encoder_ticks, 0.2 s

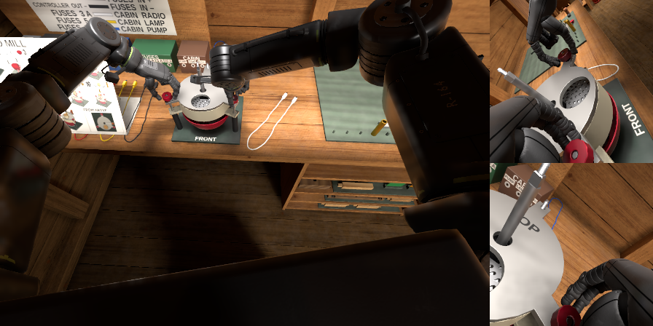R joints 98 14 -118 83 61 -66 101, 612 -47 982, 0 0 -100, 95 -32 0, 30, tips 13 18 105, 20 60 105, 5 60 105, -8 34 55, -18 33 50. L joints 81 19 -90 32 125 -72 -81, 653 153 983, 0 0 -100, -9 100 0, 32, tips 13 -17 104, 20 -62 105, 5 -61 105, -8 -34 56, -18 -33 50. Torso joints 792. Base. Camera 122 -8 1445, 49 -8 -87, -15 -99 0
3159,2206,703,2994,2740,1294,3194,30,13,18,105,20,60,105,5,60,105,-8,34,55,-18,33,50,2974,2267,1022,2411,3469,1224,1131,32,13,-17,104,20,-62,105,5,-61,105,-8,-34,56,-18,-33,50,792,0,0,2048

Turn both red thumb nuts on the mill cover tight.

3176,2299,680,3044,2749,1556,2846,29,13,19,104,20,61,105,5,60,106,-8,34,55,-18,33,50,2974,2267,1022,2411,3469,1224,1131,33,14,-17,104,20,-62,105,5,-61,105,-8,-34,56,-18,-33,50,791,0,0,2048
